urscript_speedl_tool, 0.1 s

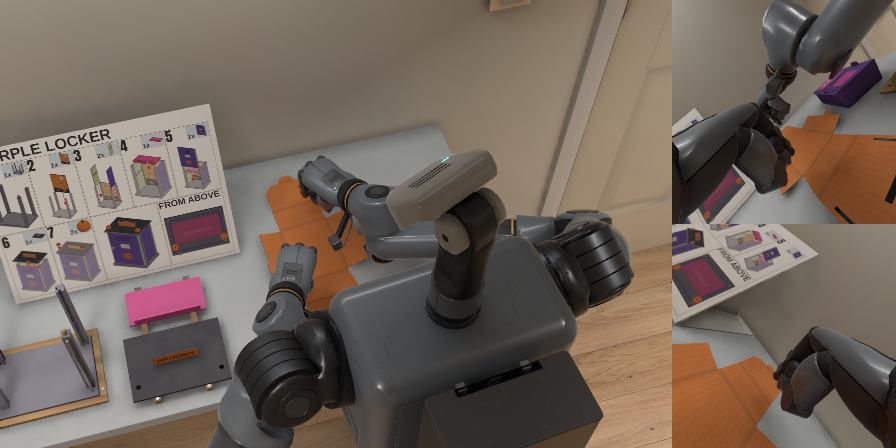R -57 1465 1078, -25 88 40, -64 -46 61, 0, tips 24 43 81, 23 47 124, 6 44 75, -13 40 67. L -60 1465 902, 1 88 47, -14 47 -87, 0, tips 24 -43 81, 23 -47 124, 6 -44 75, -13 -41 67. Camera 1526, 0 83 56, 100 0 0

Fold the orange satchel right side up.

speedl(in_tool([0.010, -0.004, 0.010, 0.00, 0.00, 0.00]), a=5) # right
rq_move(255) # right
set_thumb([0.000, 0.000, 0.000]) # right
set_index([0.000, 0.000, 0.000]) # right
set_middle([0.000, 0.000, 0.000]) # right
set_ring([0.000, 0.000, 0.000]) # right
speedl(in_tool([0.001, 0.008, 0.004, -0.05, 0.13, -0.06]), a=5) # left
rq_move(255) # left
set_thumb([0.000, 0.000, 0.000]) # left
set_index([0.000, 0.000, 0.000]) # left
set_middle([0.000, 0.000, 0.000]) # left
set_ring([0.000, 0.000, 0.000]) # left
